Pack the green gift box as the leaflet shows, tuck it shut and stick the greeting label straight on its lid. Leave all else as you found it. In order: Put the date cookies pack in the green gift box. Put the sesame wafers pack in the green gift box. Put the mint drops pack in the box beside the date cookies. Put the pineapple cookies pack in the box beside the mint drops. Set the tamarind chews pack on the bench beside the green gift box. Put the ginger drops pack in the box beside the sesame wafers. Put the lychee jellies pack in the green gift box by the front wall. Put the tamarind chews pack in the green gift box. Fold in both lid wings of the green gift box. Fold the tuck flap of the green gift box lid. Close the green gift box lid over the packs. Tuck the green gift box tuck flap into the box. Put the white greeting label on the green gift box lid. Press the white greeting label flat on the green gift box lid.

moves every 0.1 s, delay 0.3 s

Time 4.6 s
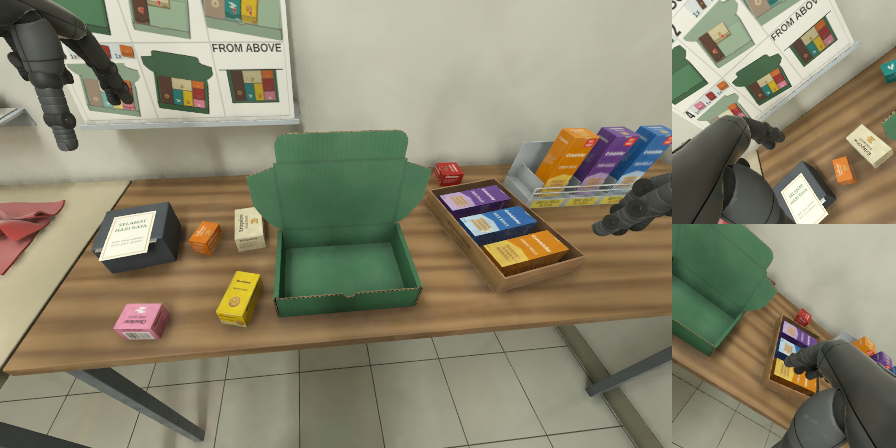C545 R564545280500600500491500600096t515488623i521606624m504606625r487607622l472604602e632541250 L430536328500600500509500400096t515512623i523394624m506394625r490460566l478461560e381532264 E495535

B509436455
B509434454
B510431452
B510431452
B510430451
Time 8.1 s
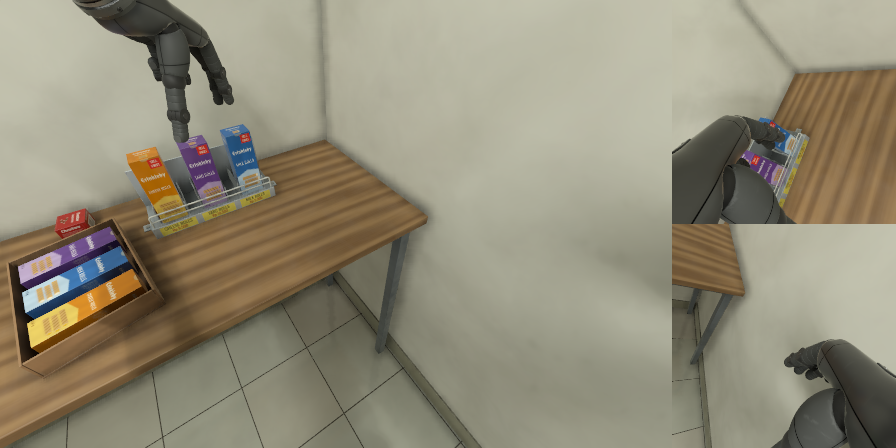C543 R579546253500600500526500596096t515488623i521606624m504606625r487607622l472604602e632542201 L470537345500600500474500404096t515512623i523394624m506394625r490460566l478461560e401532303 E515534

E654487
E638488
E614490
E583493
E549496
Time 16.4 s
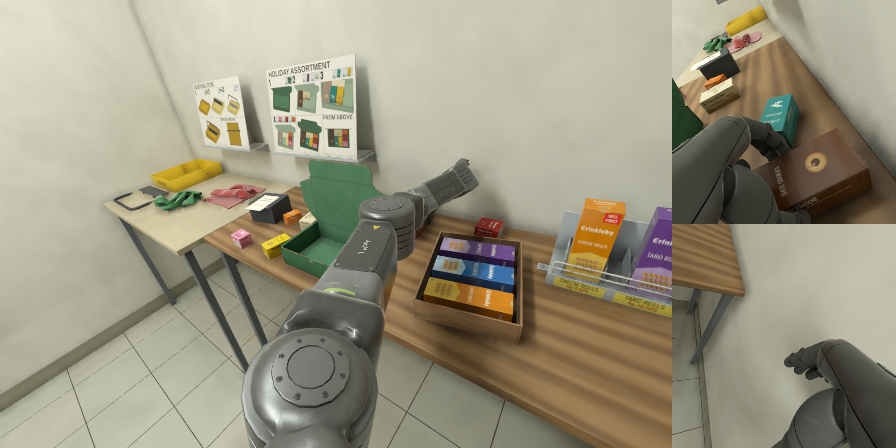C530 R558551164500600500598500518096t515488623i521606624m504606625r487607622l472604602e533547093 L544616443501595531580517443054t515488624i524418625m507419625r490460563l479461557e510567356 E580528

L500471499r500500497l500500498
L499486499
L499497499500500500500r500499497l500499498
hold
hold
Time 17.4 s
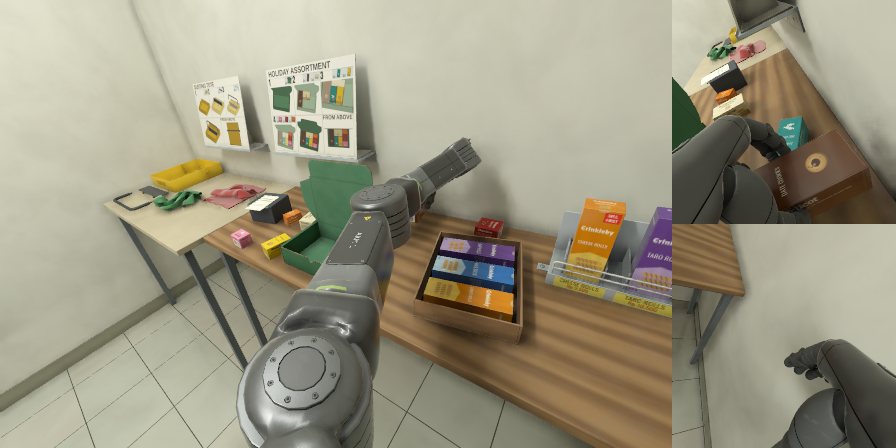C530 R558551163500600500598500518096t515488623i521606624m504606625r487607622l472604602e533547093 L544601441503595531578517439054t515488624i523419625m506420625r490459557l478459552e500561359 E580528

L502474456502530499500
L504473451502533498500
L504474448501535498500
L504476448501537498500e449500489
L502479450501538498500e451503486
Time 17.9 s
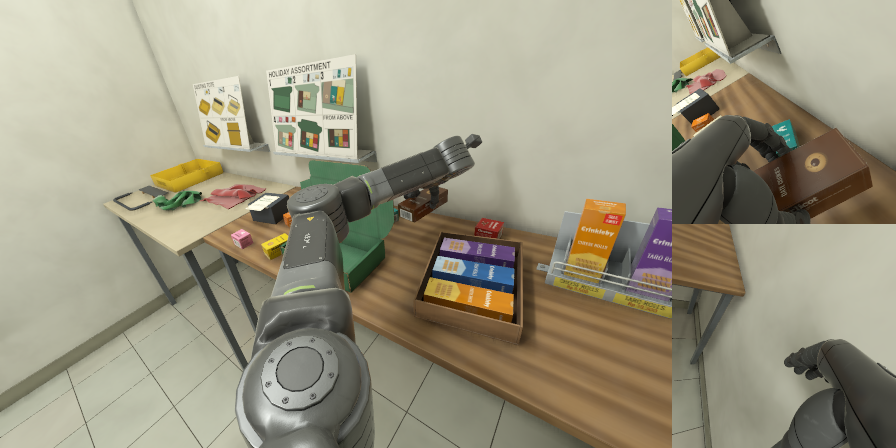C530 R558552163500600500598500518096t515488623i521606624m504606625r487607622l472604602e533547093 L546591425517594530547519414054t515488624i523419625m506420625r490457556l478458551e473559360 E580528

L500482452500539498500e454505484
L495486455499541499500t500484498e454506481
L491489459498542499500e456506479
L485492462498542500500e460508478
L480494465498541500500e466510479
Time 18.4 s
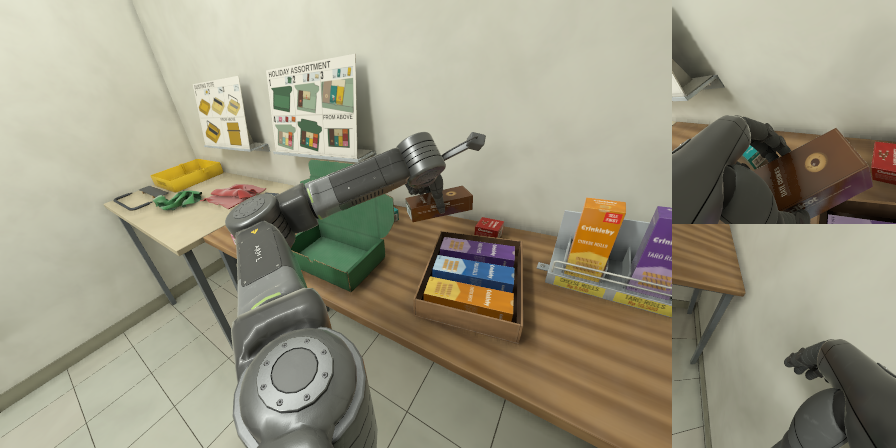C530 R558551164500600500598500518096t515488623i521606624m504606625r487607622l472604602e533547093 L547581400534593515489520403054t515488624i523419625m506420625r490457556l478458551e450560353 E580528

L475496468499541501500e473513481
L471497471500541501500e478515483
L467502474500541501500e484518486
L465506476501541501500e490518490
L465516481502540501500
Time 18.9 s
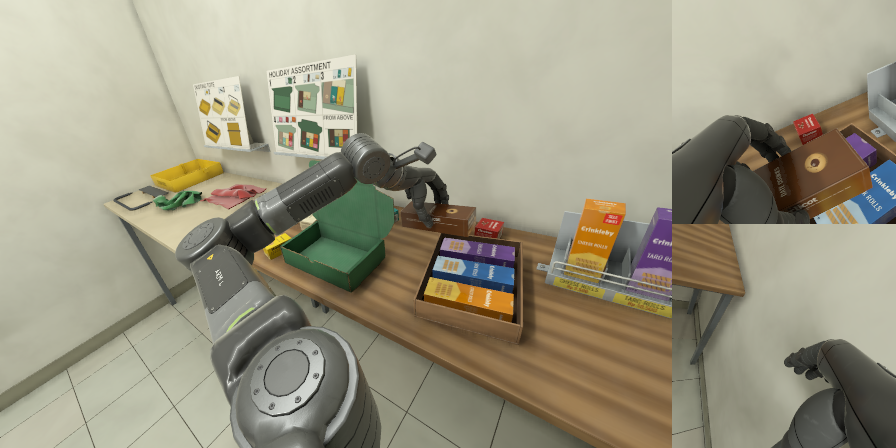C530 R558551164500600500598500518096t515488623i521606624m504606625r487607622l472604602e534547094 L537579382533594488429516432054t515488624i523419625m506420625r490457556l478458551e434565344 E580528

L466527486502539500500
L470541492502536500500
L475550497501532499500
L482550501501526499500e508514503
L488543504501520499500
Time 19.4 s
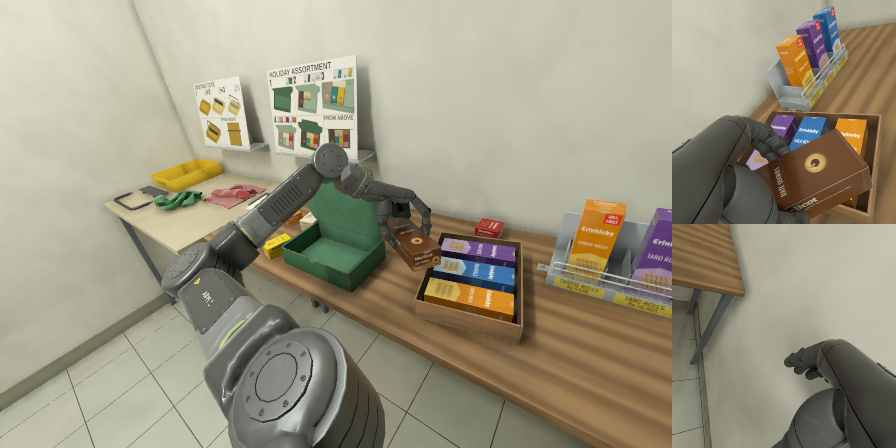C530 R558551164500600500598500518096t515488623i521606624m504606625r487607622l472604602e534547094 L520588372518595474402516490054t515488624i523419625m506420625r490457556l478458551e431573340 E580528

L494527503501512500500
hold
hold
hold
hold
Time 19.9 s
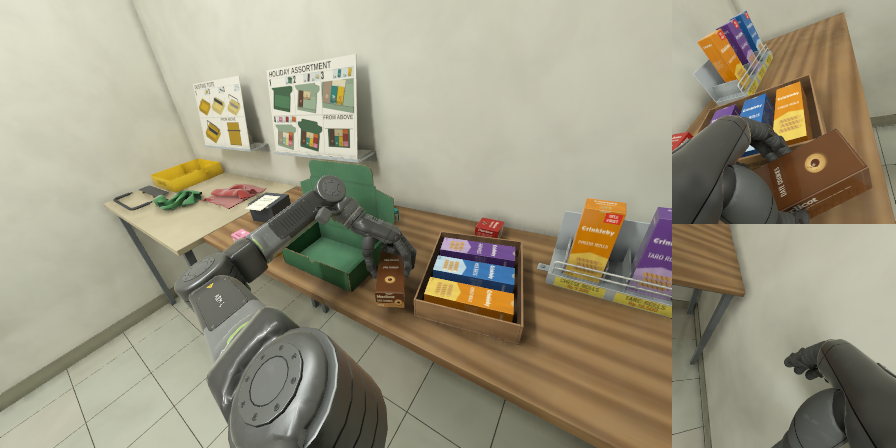C530 R558551164500600500598500518096t515488623i521606624m504606625r487607622l472604602e534547093 L512608373510595471405517525054t515488624i523419625m506420625r490457556l478458551e434577341 E580528

hold
L502499500
L503499500
hold
L502499500
hold
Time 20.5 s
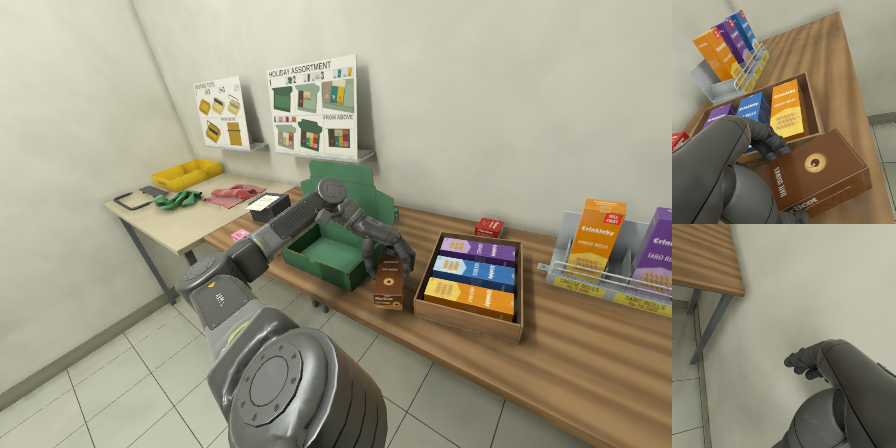C530 R558551164500600500598500518096t515488623i521606624m504606625r487607622l472604602e534547093 L512608373510595471405517525054t515488624i523419625m506420625r490457556l478458551e434577341 E580528

hold
L500504499
L499509499499501499500
L499513499
L500514500
L501512500
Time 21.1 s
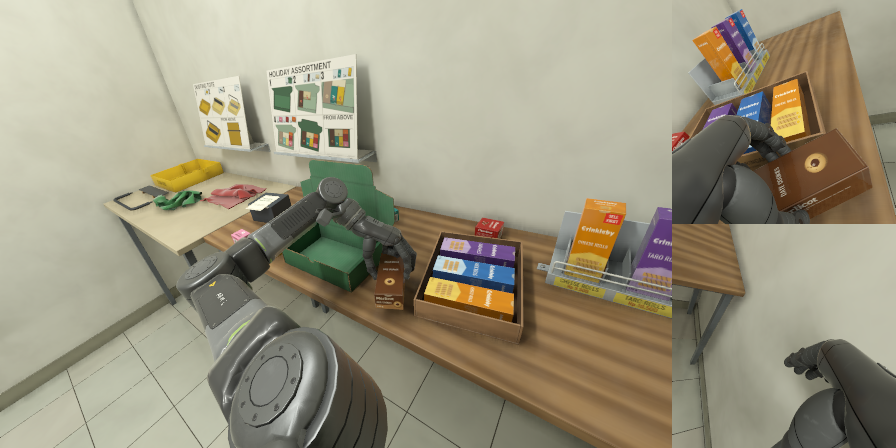C530 R558551164500600500598500518096t515488623i521606624m504606625r487607622l472604602e534547093 L513609373510595471405517525054t515488624i523419625m506420625r490457556l478458551e434577341 E580528

L501509499t500488499i500505500m500506499
L501504499t500496500i500502500m500502500
L501501499t500501500i500499500m500499500
Lt500501500m500499500
Lt500501500i500498500m500498500
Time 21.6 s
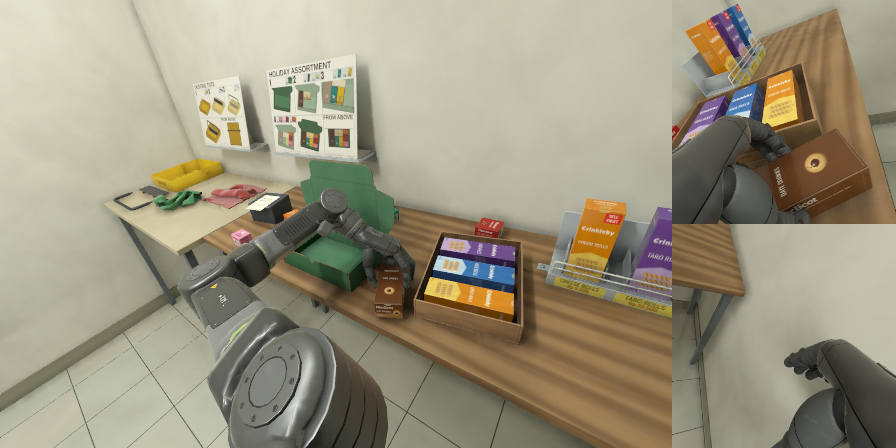C530 R558551164500600500598500518096t515488623i521606624m504606625r487607622l472604602e534547093 L512615373510595470405518525054t515488624i523418626m506420626r490457556l478458551e434579341 E580528

Lt500502500i500497500m500498500
Lt500505500i500494500m500494500r500501501l500501501
Lt500506500m500494500r500501502l500501504
Lt501504500r500502506l500501503
Lr500501504l501502504
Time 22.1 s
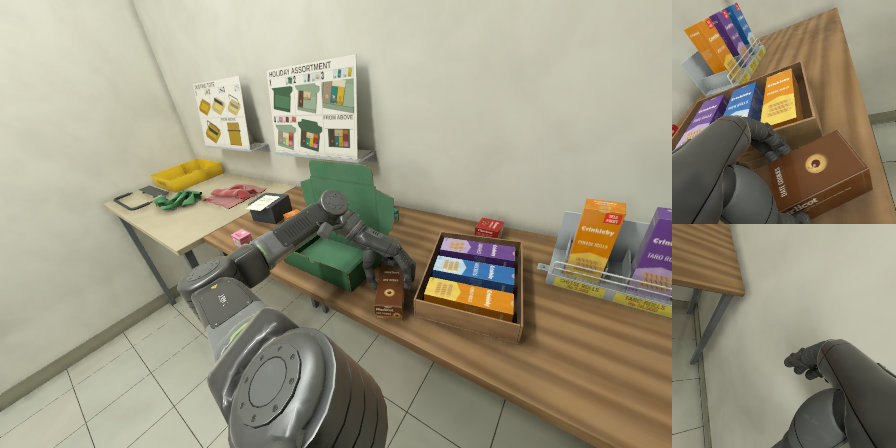C530 R558551164500600500598500518096t515488623i521606624m504606625r487607622l472604602e534547093 L512615373510595470405518525060t514491624i523415626m506417626r490457556l478458551e434579341 E580528

Lr500501507l501502503
L501495499r500501505l501501503
L501491499r500501503
L501492500r500500502l500500502
L501496500r500500501
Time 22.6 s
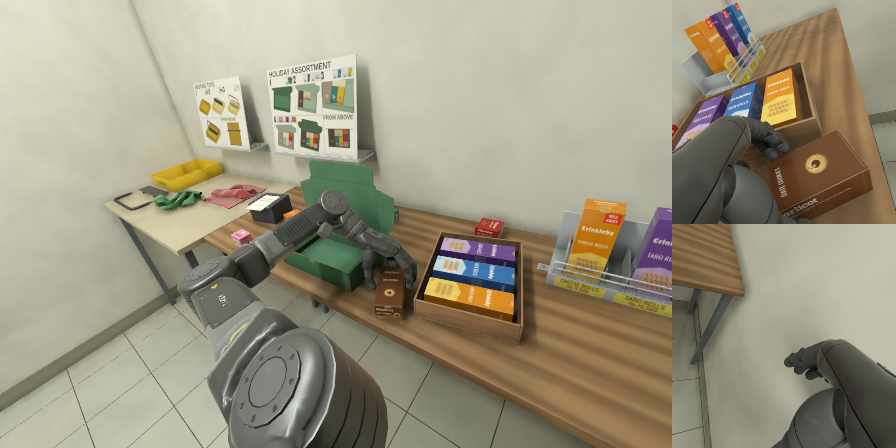C530 R558551164500600500598500518096t515488623i521606624m504606625r487607622l472604602e534547093 L512615373510595470405518525070t515496624i523411626m506411626r490459563l479461557e434578341 E580528

hold
hold
L501489499500500501500
L501478499503499501500t500502500i500498500m500498500
L502473496517498503500
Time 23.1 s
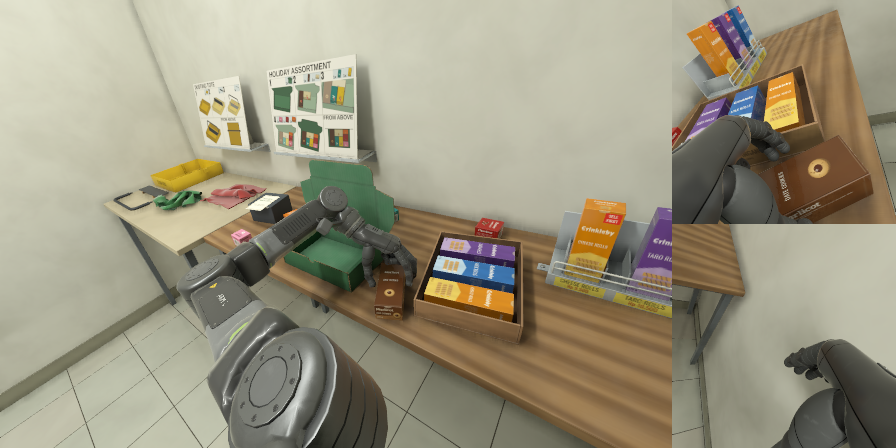C530 R558551164500600500598500518096t515488623i521606624m504606625r487607622l472604602e534547093 L512613373510595470405518525070t515496624i523411626m506411626r490460566l478461559e434578341 E580528

L501476493532496504500m500498500e479496483
L501480491535496505500e479498481
L501485493529497504500e484498485
L502491497516498502500e491496492
Le495497496
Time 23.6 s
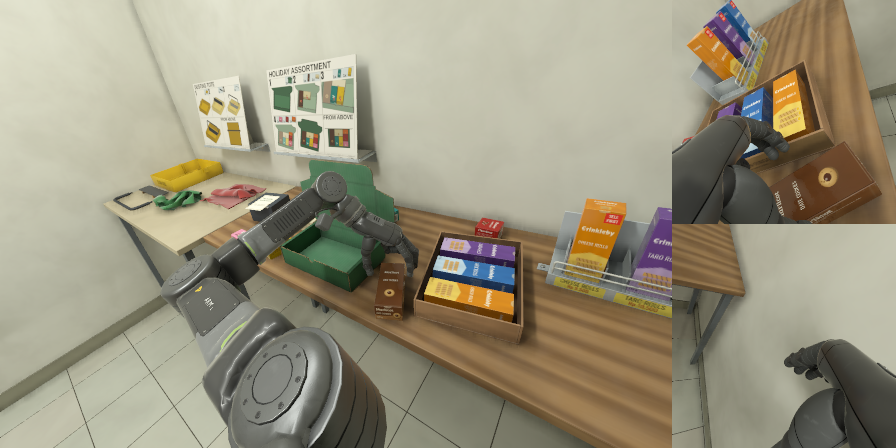C530 R558551164500600500598500518096t515488623i521606624m504606625r487607622l472604602e534547094 L512603372506600502403505525073t515497624i523409626m506409626r490460566l478461559e428576336 E580528

L501499500501500500500
hold
hold
L501513500
L501527500500501500500
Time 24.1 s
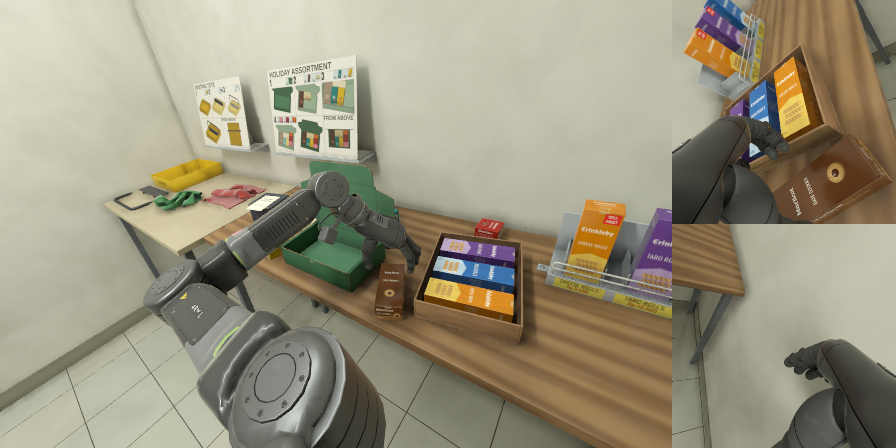C530 R558552164500600500598500518096t515488623i521606624m504606625r487607622l472604602e534547093 L512601372504598517403500524073t515498624i523409626m506409626r490460566l478461559e426575334 E580528

L501533500e497511494
L501529499
L501518500
hold
hold
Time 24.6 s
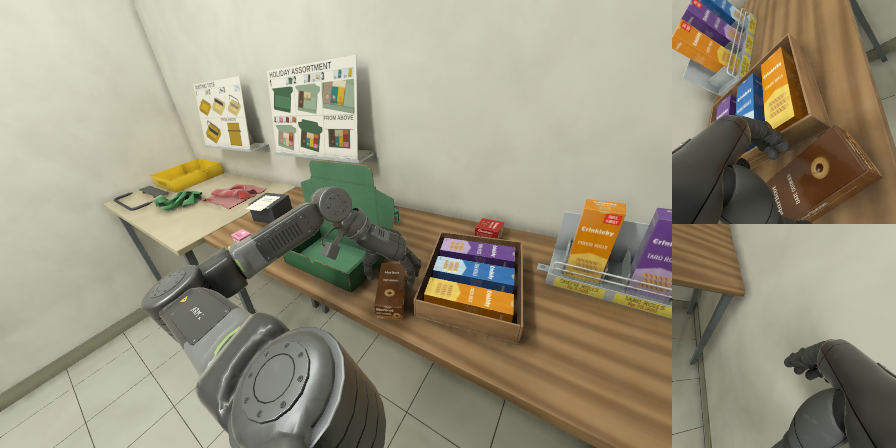C530 R558551164500600500598500518096t515488623i521606624m504606625r487607622l472604602e534547094 L512612372504599517403500525073t515498624i523409626m506409626r490460566l478461559e424577332 E580528

Lt500497500i500502500m500503500
Lt500491500i500507500m500508500
L501499499t500488500i500511500m500512500
Lt500489500i500511500m500510500
Lt500496500i500501500m500502499
Lt500492500i500501500m500502499r500500498l501499498
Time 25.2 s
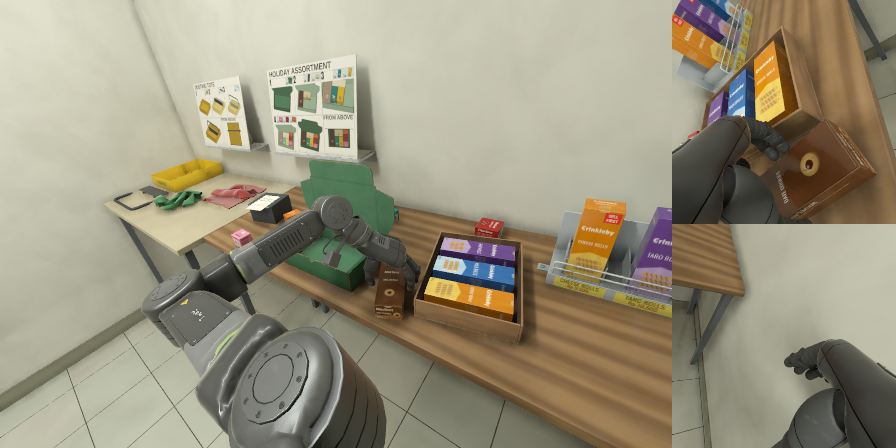C530 R558551164500600500598500518096t515488623i521606624m504606625r487607622l472604602e534547094 L512614372504598517403500525063t515492624i523414626m506414626r490460566l478461559e424578332 E580528

Lt501486498i500503499m500505498r500500497
Lt501487499i500505500l501499497
L501498500t501486498i500508499m500509498r500500497
L501489500m500510498r500500497l500500498
L501478500t500486498i499508499r500500497l500500498
L501466499m500509499r500500497l500500498
L501462499
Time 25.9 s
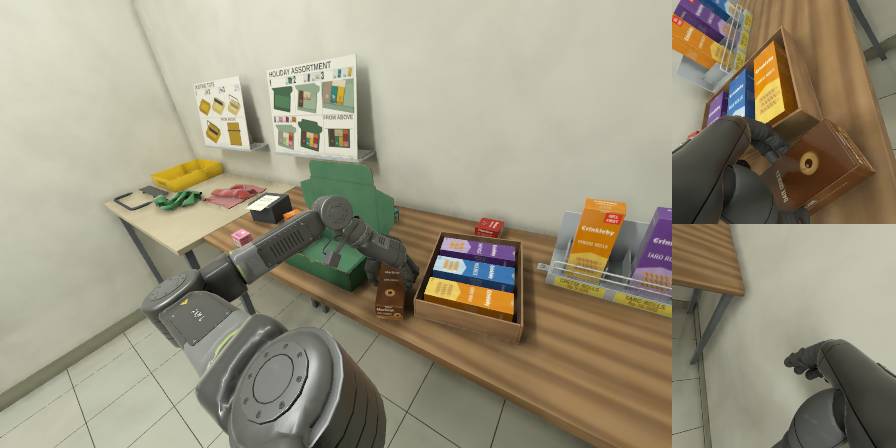C530 R558551164500600500598500518096t515488623i521606624m504606625r487607622l472604602e534547094 L512614372504599517403500525053t516486624i524418625m506418625r490460562l479460556e424577332 E580528

L501472499m500508499r500499497l500499498e505496506
hold
hold
Lr500499498l500499499
hold
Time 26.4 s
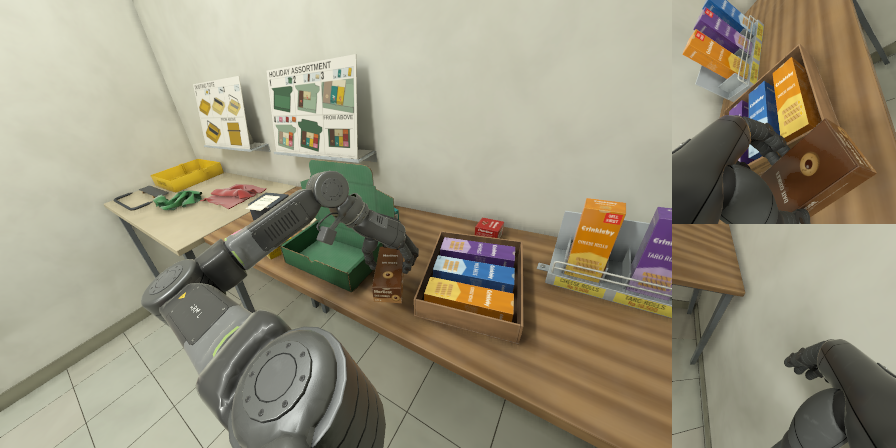C530 R558551164500600500598500518096t515488623i521606624m504606625r487607622l472604602e534547094 L512600372504598517403500525053t515487624i523419625m506419625r490459558l479460553e426574334 E580528

hold
L501488500r499499499l500499499
L501477500
L501470500
L501471499
L501481499
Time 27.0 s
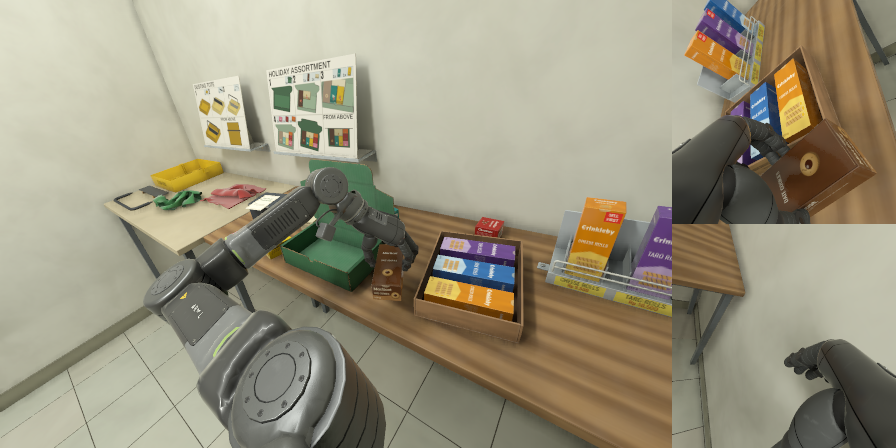C530 R557551164500600500598500518096t515488623i521606624m504606625r487607622l472604602e534547094 L512598372504598517403500525053t515487624i523419625m506419625r490458556l478458551e426573335 E580528

hold
hold
hold
hold
hold
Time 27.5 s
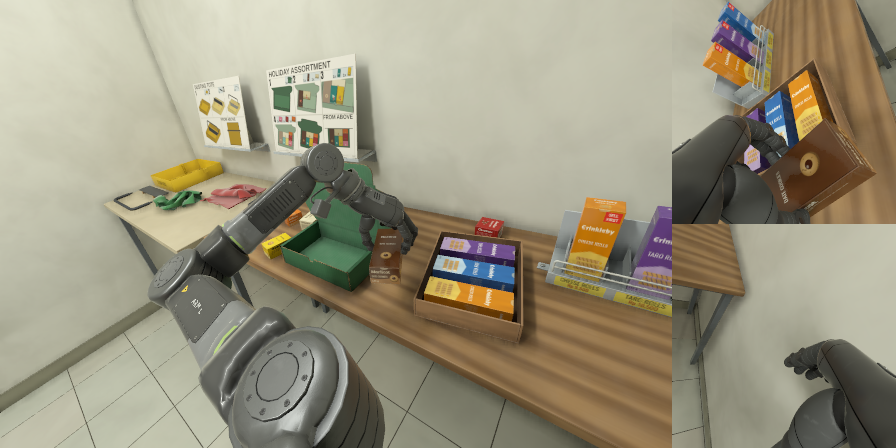C530 R557551164500600500598500518096t515488623i521606624m504606625r487607622l472604602e534547094 L512589372504599517403500525053t515487624i523419625m506419625r490458556l478458551e427571337 E580528

B498505503
B496513507
L500499501 B492522512
B489531516
B486540521
B484547525
B481553529
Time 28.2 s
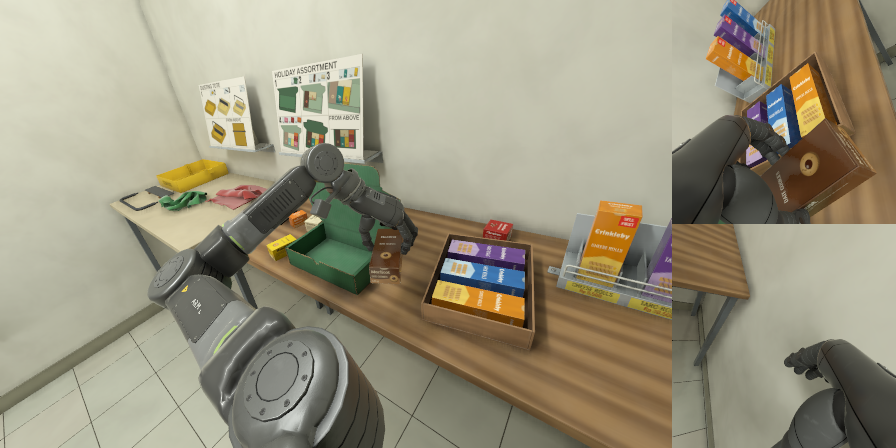C530 R557551164500600500598500518096t515488623i521606624m504606625r487607622l472604602e533547097 L512588372504598517403499525053t515487624i523419625m506419625r490458556l478458551e425571340 E580528

B479558532
B477561533
L500500501 B476563534
B476565535
B477565535
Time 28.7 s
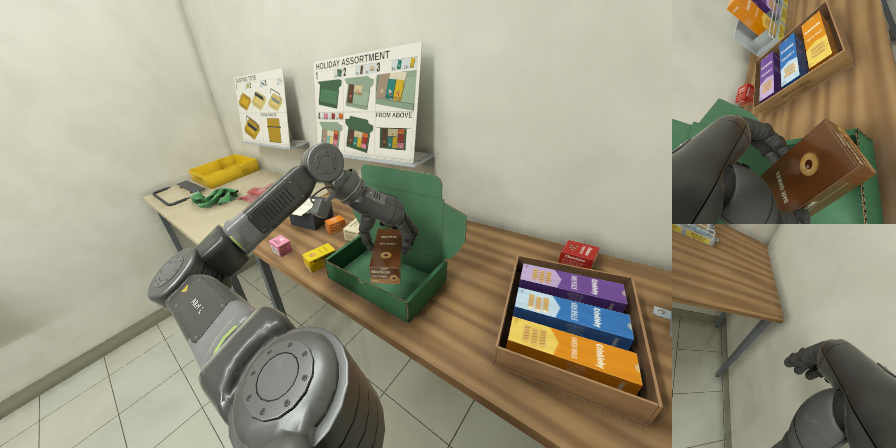C530 R557551164500600500598500518096t515488623i521606624m504606625r487607622l472604602e533547097 L512589372504598517403500525053t515487624i523419625m506419625r490458556l478458551e424571339 E580528

B477563534
B478560532
B480555530
B482550527
B485542523
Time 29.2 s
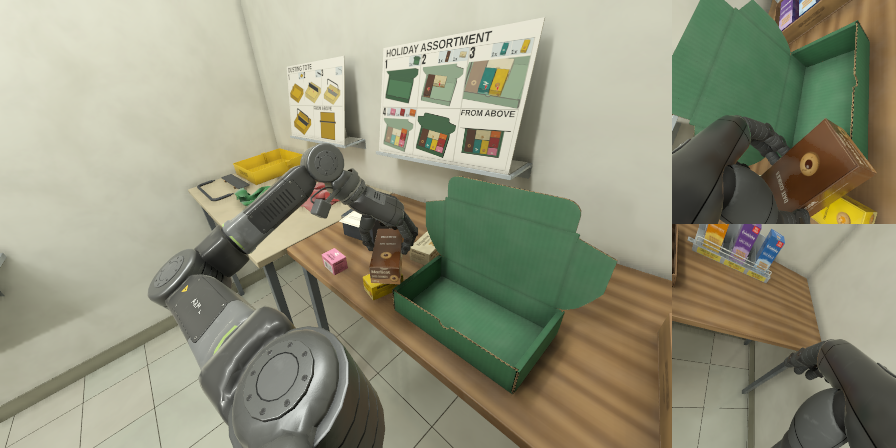C530 R557551163500600500598500518096t515488623i521606624m504606625r487607622l472604602e534547096 L512589372504599517403500525053t515487624i523419625m506419625r490458556l478458551e424571338 E580528

B487535519
B491526514
B494518509
B497508504
hold
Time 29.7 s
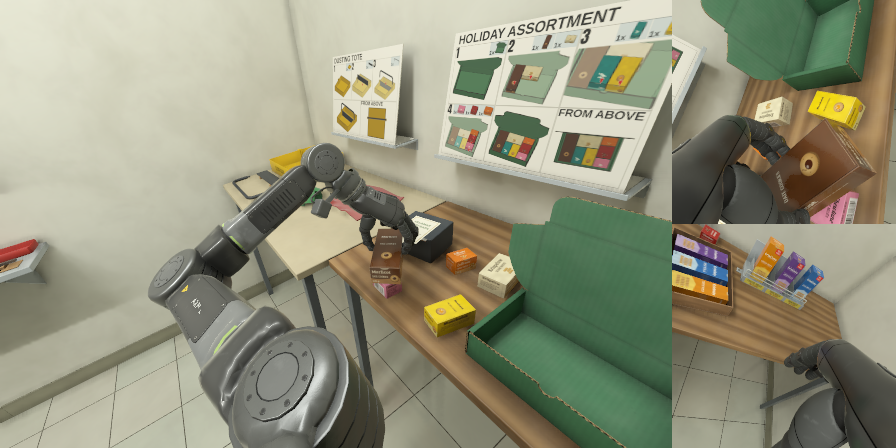C530 R558551163500600500598500518096t515488623i521606624m504606625r487607622l472604602e534547094 L512589371504599517403500525053t515487624i523419625m506419625r490458556l478458551e427571337 E580528

hold
hold
hold
hold
hold
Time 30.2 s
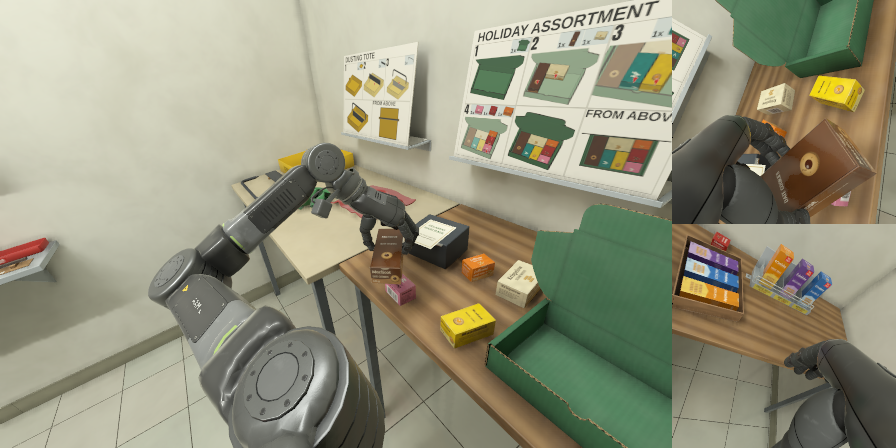C530 R558551163500600500598500518096t515488623i521606624m504606625r487607622l472604602e533547094 L512588372504598517403500525053t515487624i523419625m506419625r490458556l478458551e427571337 E580528

hold
hold
E495501
E475504
E445508
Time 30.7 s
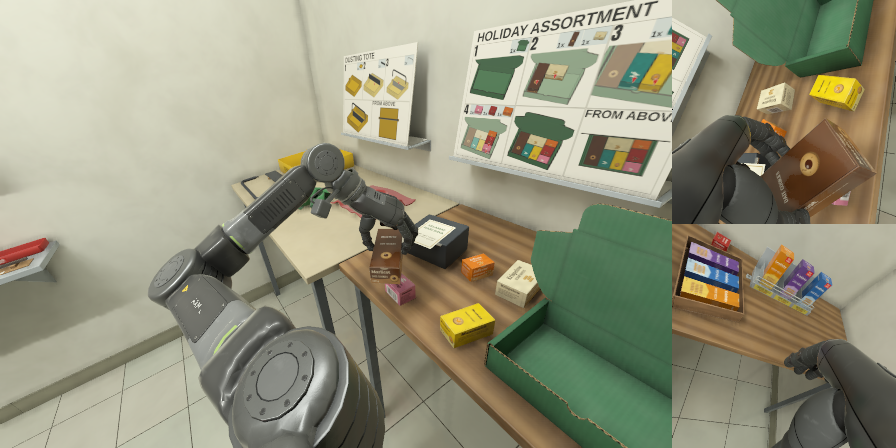C530 R557551164500600500598500518096t515488623i521606624m504606625r487607622l472604602e534547094 L512589372504599517403500525053t515487624i523419625m506419625r490458556l478458551e427571337 E580528

E410513
E383517
E367519
E367519
E380517
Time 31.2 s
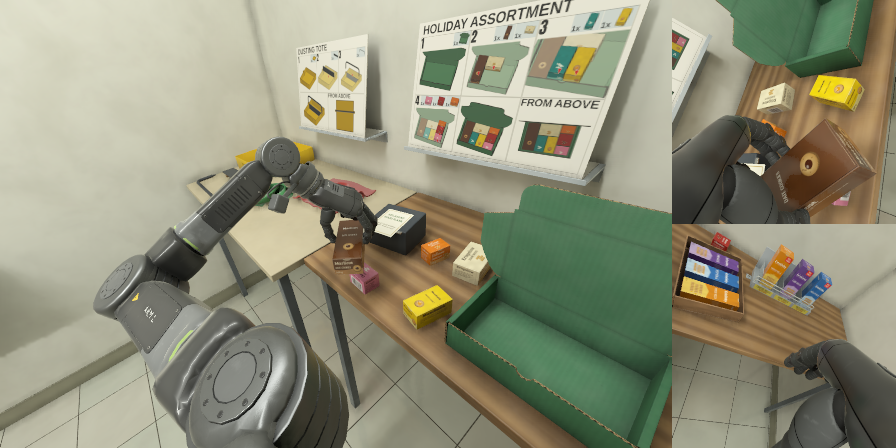C534 R571549181500600500591500542096t515488623i521606624m504606625r487607622l472604602e566545107 L475587371500598517400500500053t515487624i523419625m506419625r490458556l478458551e402569316 E565530

E407513
E443508
hold
hold
hold
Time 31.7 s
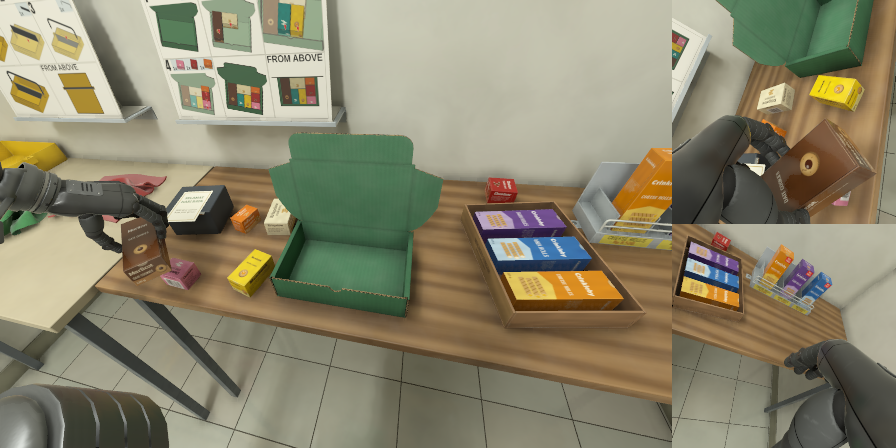C544 R584545234500600500548500588096t515488623i521606624m504606625r487607622l472604602e623541171 L393583330490598514420500440053t515487624i523419625m506419625r490458556l478458551e367565242 E529536

hold
hold
hold
L517498503499504501500
L534496506498509502500
L551495509497514504500
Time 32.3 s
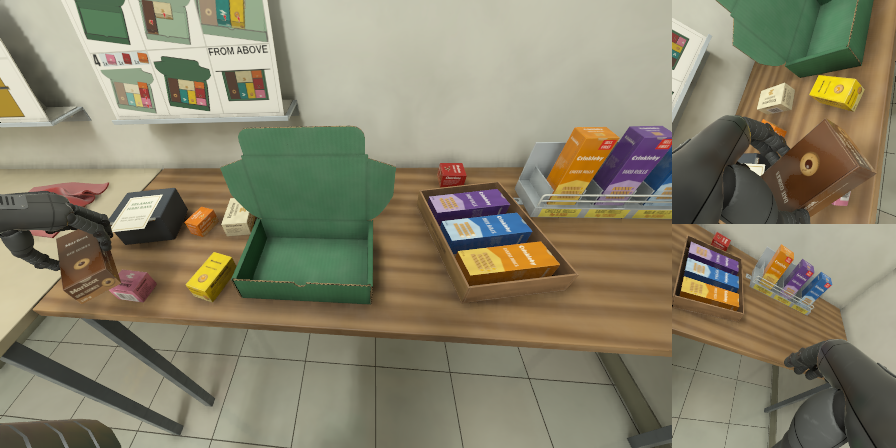C544 R583545239500600500543500590096t515488623i521606624m504606625r487607622l472604602e626541179 L387583323489598513423500436053t515487624i523419625m506419625r490458556l478458551e366565234 E526536

L558495511497516505500
L564496512497519505500e498489546
L563498512497519505500e502488552
L564499513497520505500e506488558
L563502513498520506500
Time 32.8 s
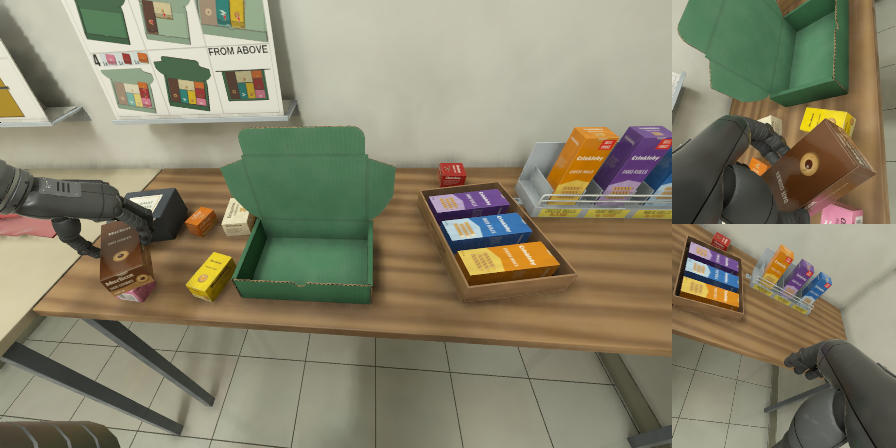C544 R583545239500600500543500590096t515488623i521606624m504606625r487607622l472604602e626541179 L410581327485598512411492455053t515487624i523419625m506419625r490458556l478458551e365560249 E526536

L563503513498520506500
L563506513499520506500
L563509513499519505500
L560511512499519505500
L550512509499516504500
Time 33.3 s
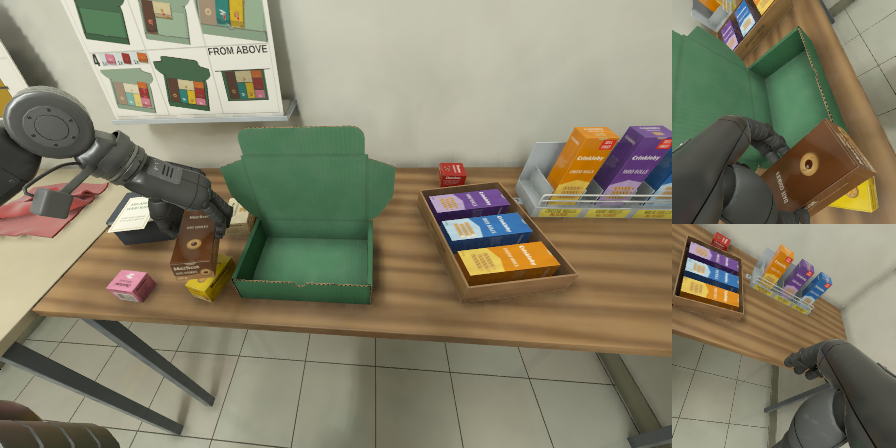C544 R583545239500600500543500590096t515488623i521606624m504606625r487607622l472604602e626541179 L440583333479597514403481487053t515487624i523419625m506419625r490458556l478458551e371553278 E526536

L538511506500511503500
L521507503501506501500
hold
hold
L499498499500500500500t501485498i500506500m499508499r500499500
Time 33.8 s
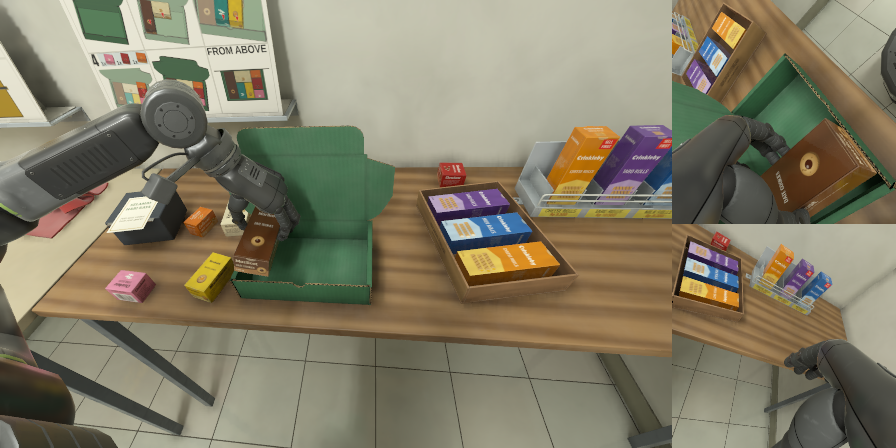C544 R583545239500600500543500590096t515488623i521606624m504606625r487607622l472604602e625541178 L461588337477596518404475510053t515487624i523419625m506419625r490458556l478458551e383551299 E526536

hold
hold
L500504503501500500500
L499510505
L499517504501500499500
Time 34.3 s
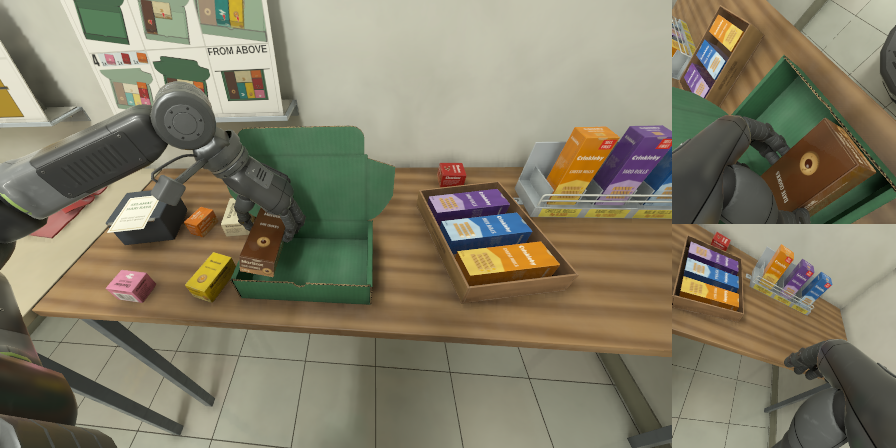C544 R583545239500600500543500590096t515488623i521606624m504606625r487607622l472604602e626541178 L462588337477596518404475510053t516486624i524418626m506419626r490457556l478458551e384551299 E526536

L499520502
L499521500
L500521499
L500520500
L499518500
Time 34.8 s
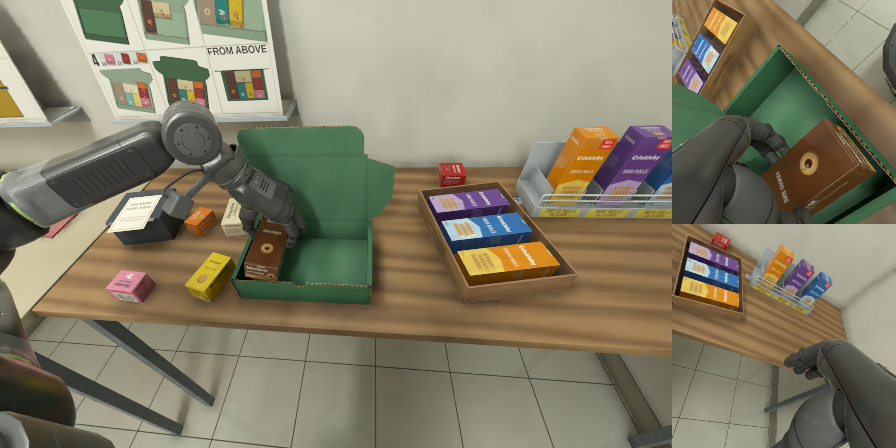C544 R583545239500600500543500590096t515488623i521606624m504606625r487607622l472604602e626541178 L461597339478596519404475510053t516486624i524418626m506419626r490457556l478458551e383553298 E526536

L497512502
L497508502t500489499i500506500m500507499
L497503502t500496500i500502500m500502500
L499501501t500501500i500499500m500499500
L500499500t500501500i500498500m500499500
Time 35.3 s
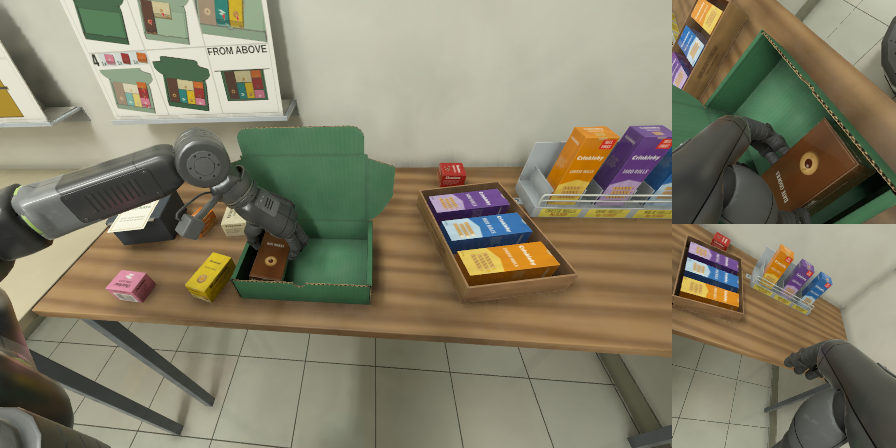C544 R583545239500600500543500590096t515488623i521606624m504606625r487607622l472604602e626541178 L461605340478596519404475510053t516487624i524418626m506419626r490457556l478458551e382554297 E526536

Lt500501500i500498500m500498500
Lt500502500i500498500m500498500
Lt500503500i500497500m500496500
Lt500503500i500498500m500497500
L500498500
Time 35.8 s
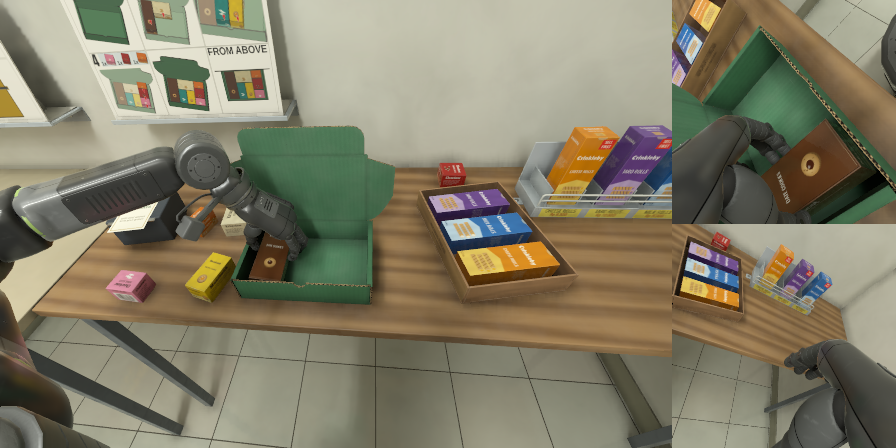C544 R583545239500600500543500590096t515488623i521606624m504606625r487607622l472604602e626541178 L460605340478596519404475510058t516490624i524416626m506416626r490457556l478458551e382554297 E526536

L500495500
L500491500
Lt500502500
L500496499t500501500r500502502l500502502
Lr500501504l500501502
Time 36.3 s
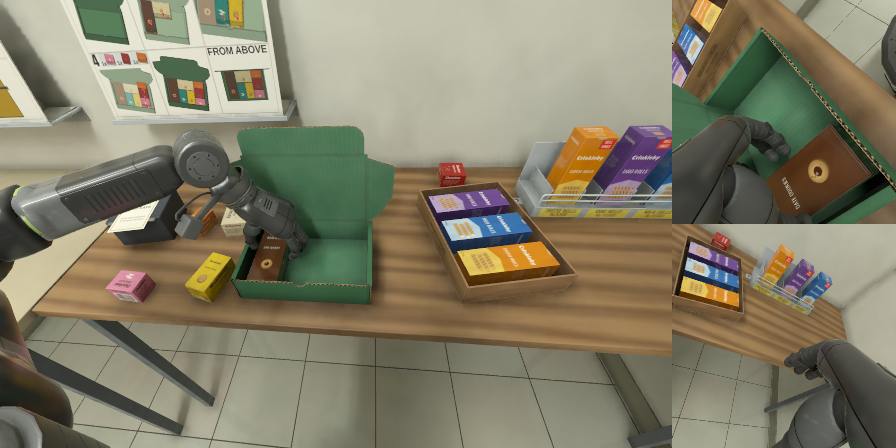C544 R583545239500600500543500590096t515488623i521606624m504606625r487607622l472604602e626541178 L460604340478596519404476510063t516492624i524414626m506413626r490457556l478458551e382554297 E526536

L500499500r500501503l501502505
Lm500501500r500501506
L500495500t499500500
L500489500500499501500r500501505l500500502e500494501
L500479500m500500499r500500502l500500502
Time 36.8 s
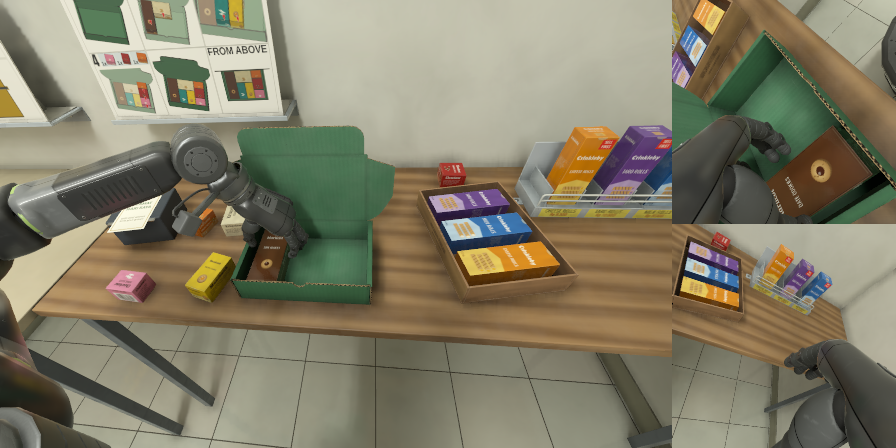C544 R583545239500600500543500590096t515488623i521606624m504606625r487607622l472604602e626541178 L460603340478596519404475510064t516493624i524414626m506414626r490459560l478460555e382554297 E526536

L500469500r500500502
L498457499i500499500m500499500l500500502
L496443497
L493434497499499499500t500501500i500498500m500498500l501500501
L491429499499498499500
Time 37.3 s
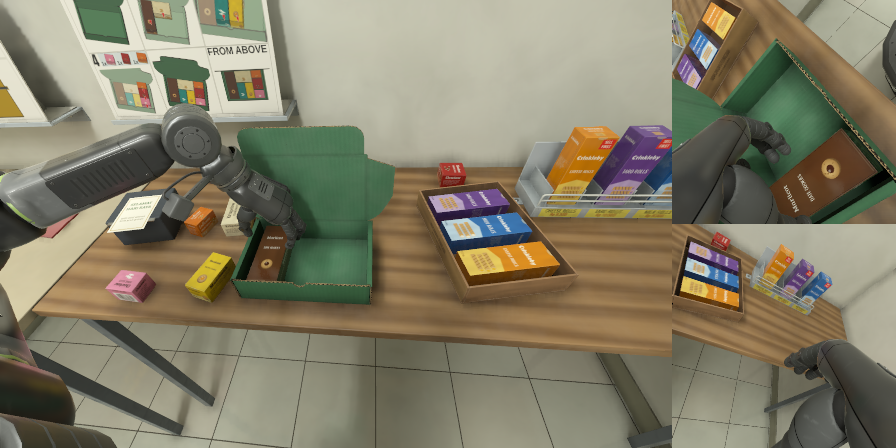C544 R583545239500600500543500590096t515488623i521606624m504606625r487607622l472604602e626541178 L460591340477595519404475509064t515493624i524414626m506414625r490460565l478460558e383551298 E526536

L489429505498498499500t500502500i500498500m500498500l501501501
Re500500501 L488431511498498500500e517478515
L486435521497498500500t500503500i500498500m500498500e522474517
L483439532497497500500
L481454544496496499500t500502500i500498500m500498500
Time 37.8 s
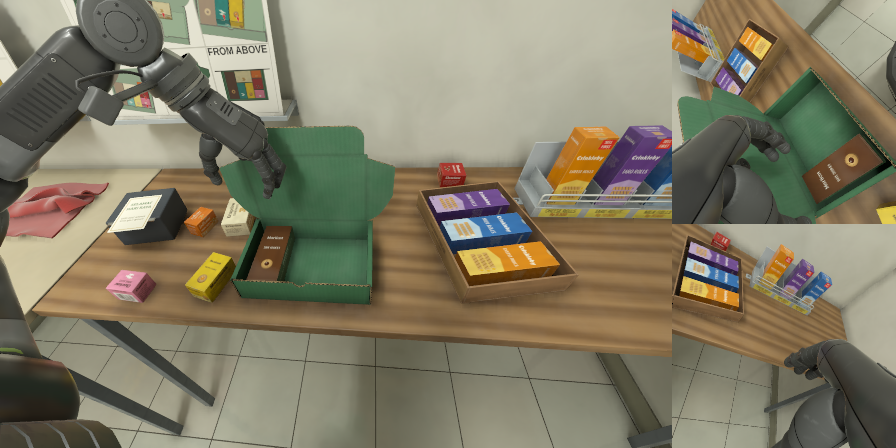C544 R583545239500600500543500590096t515488623i521606624m504606625r487607622l472604602e626541179 L455559341478596517403477507068t515494624i524411626m506412626r490460566l479461560e387544302 E526536

L477470554495496499500
L475495558495495498500t500502500i500498500m500498500
L475523553495495498500
L477547542496495499500
L480561528497496500500e492521501
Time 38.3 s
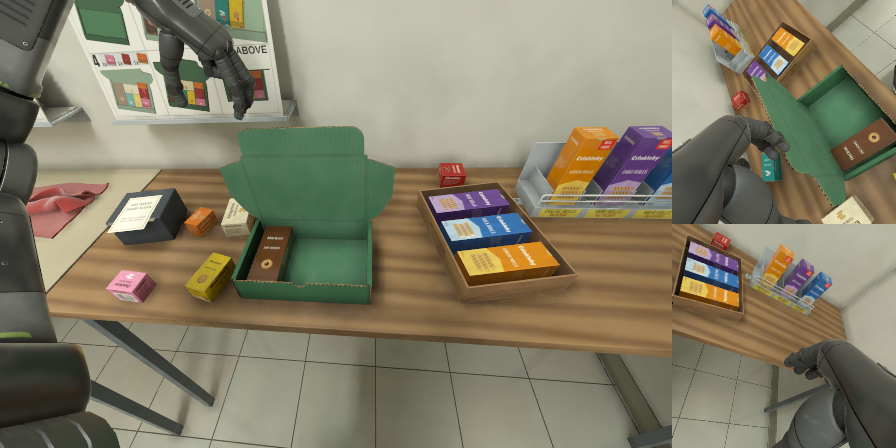C544 R583545239500600500543500590096t515488623i521606624m504606625r487607622l472604602e626541179 L446539362480598508402480503073t515497624i524409626m506409625r490460566l479461560e401534311 E526536

L483568516498496500500e483526495
L486569507499497499500e478527490
L489569502499498499500
L491570499
L492564498499499500500
